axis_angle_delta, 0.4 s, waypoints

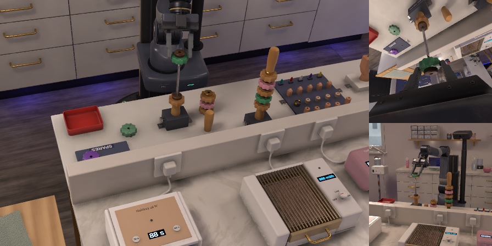R 562 -70 291, 64 -9 -77, 14 99 -1, 53. Camera 1756 -375 1138, -71 20 -68, 21 97 7

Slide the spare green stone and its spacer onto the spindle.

position: -0.1 0.1 -8.9; rotation: 0.00 0.59 0.81 0.5; gripper: 4.3
